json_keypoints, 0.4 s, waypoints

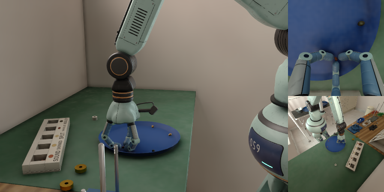R 433 -130 3, 1 0 -100, 52 85 0, 15, tips 0 -16 132, 14 7 132, -13 7 132. Base. Camera 523 631 363, -19 -95 -25, -98 20 0
{"arm": {"points": [432.5, -130.4, 123.1, 424.1, -145.4, 3.0, 442.3, -115.4, 3.1], "thumb": [0.0, -15.9, 132.0], "index": [13.5, 7.3, 132.2], "middle": [-13.5, 7.4, 132.2]}, "base": [0.0, 0.0, 0.000]}

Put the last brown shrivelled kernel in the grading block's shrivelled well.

{"arm": {"points": [432.4, -130.5, 123.1, 427.5, -139.9, 3.0, 438.9, -121.1, 3.1], "thumb": [0.0, -8.1, 132.8], "index": [6.6, 4.3, 133.0], "middle": [-6.4, 3.3, 133.1]}}
